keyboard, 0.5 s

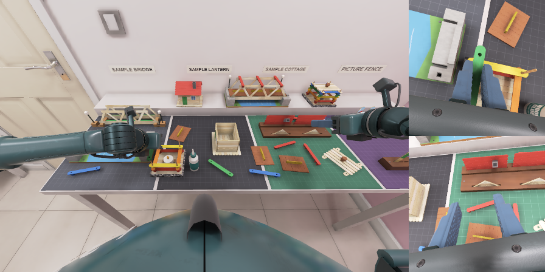R 374 308 357, -16 64 75, 98 0 20, 44. L -186 406 359, 0 77 64, 100 -1 1, 13. Base. Head 0 46. Camera 513, 0 72 69, 100 0 0

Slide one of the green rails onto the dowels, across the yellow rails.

L> f31 x5
